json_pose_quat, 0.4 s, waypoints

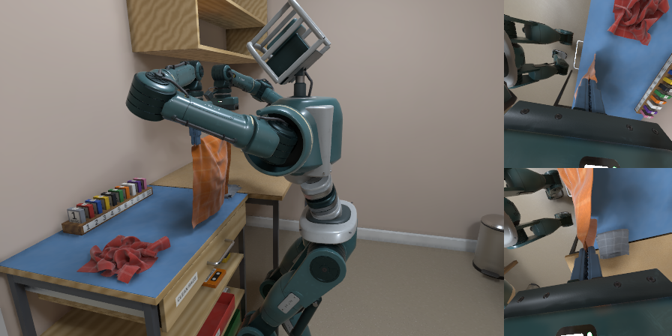R 344 -132 1125, -1 0 -100, 100 0 -1, 3. L 334 118 1125, 0 -1 -100, 100 1 0, 2. Base. Camera -139 973 1303, 31 -91 -27, -95 -31 -2
{"right": {"position": [0.344, -0.132, 1.125], "rotation": [0.001, -0.706, -0.708, 0.002], "gripper": 0.003}, "left": {"position": [0.334, 0.118, 1.125], "rotation": [0.001, 0.702, 0.712, -0.003], "gripper": 0.002}, "base": [0.000, 0.000, 0.000]}

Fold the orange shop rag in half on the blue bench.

{"right": {"position": [0.299, -0.131, 1.105], "rotation": [0.002, -0.712, -0.702, 0.002], "gripper": 0.000}, "left": {"position": [0.284, 0.121, 1.104], "rotation": [-0.001, 0.709, 0.705, -0.005], "gripper": 0.001}, "base": [0.000, 0.000, 0.001]}
